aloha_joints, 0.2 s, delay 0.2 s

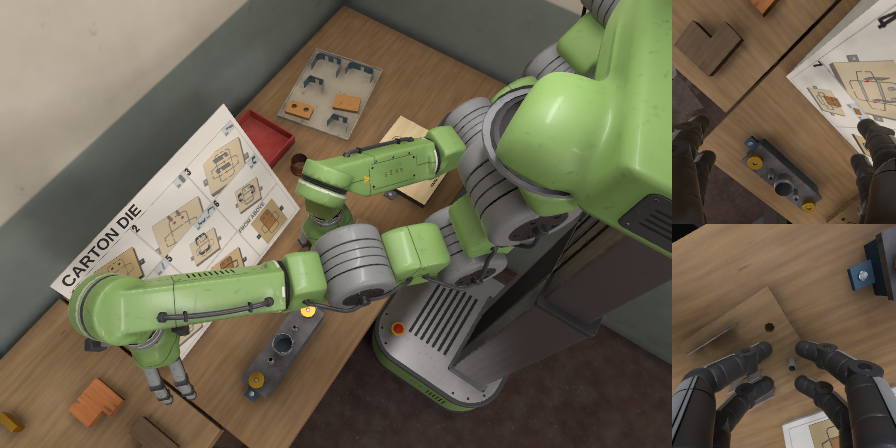R joints -61 16 44 47 129 135 122, 330 250 58, -1 -1 -100, 38 93 -1, 20, tips 18 -17 146, 18 18 147, -18 17 147, -18 -18 146. L joints 50 10 79 22 124 143 -151, 402 581 164, 0 0 -100, 71 -71 0, 126, tips 18 74 147, 18 -74 147, -18 -74 147, -18 74 147. Torso joints 792. Base. Camera 95 561 979, 25 -35 -90, -82 -57 0
[0.871, 0.177, 1.374, 0.376, 2.160, 2.493, -2.636, 1.00, 0.018, 0.074, 0.147, 0.018, -0.074, 0.147, -0.018, -0.074, 0.147, -0.018, 0.074, 0.147, -1.061, 0.275, 0.761, 0.814, 2.259, 2.361, 2.136, 0.15, 0.018, -0.017, 0.146, 0.018, 0.018, 0.147, -0.018, 0.017, 0.147, -0.018, -0.018, 0.146, 0.792, 0.000, 0.000, 0.000]

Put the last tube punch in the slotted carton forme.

[0.871, 0.178, 1.374, 0.375, 2.160, 2.494, -2.636, 1.00, 0.018, 0.074, 0.147, 0.018, -0.074, 0.147, -0.018, -0.074, 0.147, -0.018, 0.074, 0.147, -1.068, 0.307, 0.703, 0.821, 2.303, 2.301, 2.190, 0.16, 0.018, -0.018, 0.146, 0.018, 0.018, 0.146, -0.018, 0.018, 0.146, -0.018, -0.018, 0.147, 0.792, 0.000, 0.000, 0.000]
